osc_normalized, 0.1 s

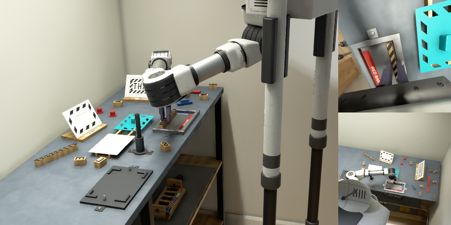R 614 65 32, 0 0 -100, 92 39 0, 13. Base. Camera -486 1203 681, 64 -67 -37, -74 -67 -6

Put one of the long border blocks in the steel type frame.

[0.000, 0.004, -0.002, 0.000, 0.000, 0.000, 0.49, 0.000, 0.000, 0.000]
